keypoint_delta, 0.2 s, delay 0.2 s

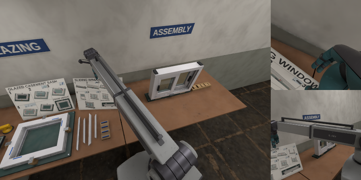R -320 600 693, 1 93 -37, -3 37 93, 40, tips 15 20 122, 24 75 123, 6 75 123, -8 31 78, -18 32 70. Base. Head -15 48. Camera 873, 0 74 67, 100 0 0

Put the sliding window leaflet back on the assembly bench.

R501515494498497496497501504t500500501i500499500m500500500r500500500l500501500 B500500500 E500500
